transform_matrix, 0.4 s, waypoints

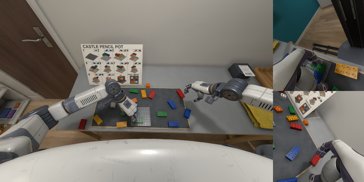R 426 -338 142, 0 0 -100, 87 49 0, 54, tips 15 12 124, 23 82 125, 6 81 125, -10 40 66, -21 39 60. L 333 38 76, -1 -1 -100, 64 77 -1, 55, tips 15 -11 124, 23 -82 125, 6 -82 125, -10 -41 65, -21 -39 60. Base. Head -1 58. Camera 119 -2 696, 53 -1 -85, -2 -100 0
right matrix: -0.492 0.870 -0.005 0.426 0.870 0.493 -0.001 -0.338 0.002 -0.005 -1.000 0.142; gripper: 0.054; thumb: 0.015 0.012 0.124; index: 0.023 0.082 0.125; middle: 0.006 0.081 0.125; ring: -0.010 0.040 0.066; little: -0.021 0.039 0.060
left matrix: -0.772 0.636 -0.007 0.333 0.636 0.772 -0.007 0.038 0.001 -0.009 -1.000 0.076; gripper: 0.055; thumb: 0.015 -0.011 0.124; index: 0.023 -0.082 0.125; middle: 0.006 -0.082 0.125; ring: -0.010 -0.041 0.065; little: -0.021 -0.039 0.060
base: 0.000 0.000 0.000
head: -0.020 1.010

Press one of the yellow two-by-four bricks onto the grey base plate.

right matrix: -0.493 0.870 -0.005 0.426 0.870 0.493 -0.001 -0.338 0.002 -0.005 -1.000 0.142; middle: 0.006 0.082 0.125
left matrix: -0.389 0.921 -0.005 0.308 0.921 0.389 0.002 0.070 0.004 -0.004 -1.000 0.076; thumb: 0.015 -0.012 0.124; index: 0.023 -0.081 0.125
